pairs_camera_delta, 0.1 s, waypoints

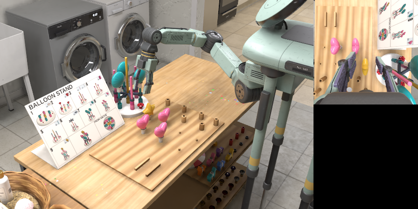R -72 -77 1695, -21 93 29, -79 -33 51, 54. Base. Camera 1068, -1 -84 -54

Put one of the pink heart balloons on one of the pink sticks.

position x=+6 y=+60 z=-25 rotation rx=-13.7 ry=-5.4 rz=+8.7 | base forward=+0 left=+0 turn_left=+0.0
